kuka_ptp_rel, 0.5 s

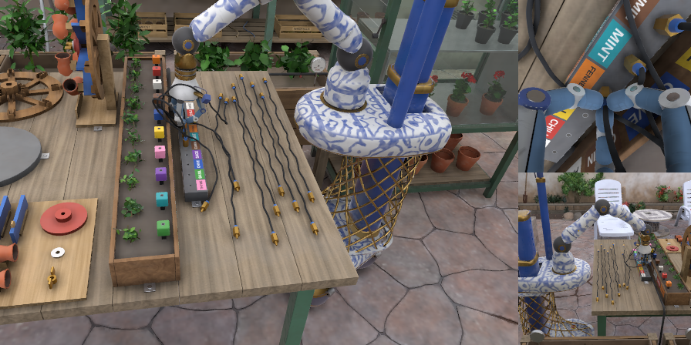R joints -5 42 3 84 3 52 0, 600 86 55, 4 7 -100, 99 10 4, 5, tips 0 -11 132, 9 6 131, -8 5 131. Torso joints 494. Base. Camera 677 1229 805, -21 -75 -63, -97 20 9

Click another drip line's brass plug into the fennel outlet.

PTP_REL {A1 0.43, A2 1.27, A3 0.01, A4 -0.66, A5 0.01, A6 -0.50, A7 -0.47}
GRIP(21.5)
